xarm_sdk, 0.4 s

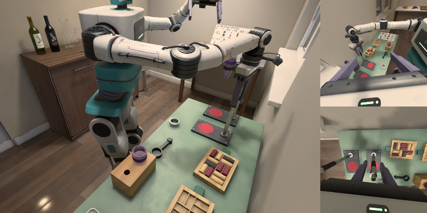R 600 -154 1007, 0 0 -100, -58 -81 0, 48. L 435 109 1284, 4 -83 -56, -100 -8 4, 128. Base. Camera 329 -816 1390, -7 82 -57, 99 12 5
right.set_servo_cartesian([600.5, -153.6, 1006.9, 180.0, -0.1, -35.5])
right.set_gripper_position(320)
left.set_servo_cartesian([435.3, 109.1, 1284.1, 175.7, -56.2, -81.9])
left.set_gripper_position(850)
base.move(0.0, 0.0, 0.0)

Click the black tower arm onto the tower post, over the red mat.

right.set_servo_cartesian([598.0, -153.7, 1020.0, 180.0, -0.2, -35.5])
base.move(0.1, 0.0, 0.0)
